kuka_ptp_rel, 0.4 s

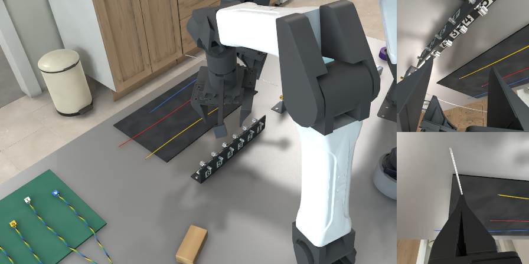R joints 24 23 88 57 91 14, 404 -136 64, 19 6 -98, -19 98 3, 0. L joints 31 11 96 57 78 -38, 364 111 102, 13 -31 -94, 94 35 1, 75. Camera 42 630 620, 45 -59 -67, -83 -56 -6

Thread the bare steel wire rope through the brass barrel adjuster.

R: PTP_REL {A1 0.10, A2 0.30, A3 0.26, A4 2.09, A5 2.35, A6 17.38}
L: PTP_REL {A1 5.09, A2 4.36, A3 -3.09, A4 -0.27, A5 -7.75, A6 -15.27}
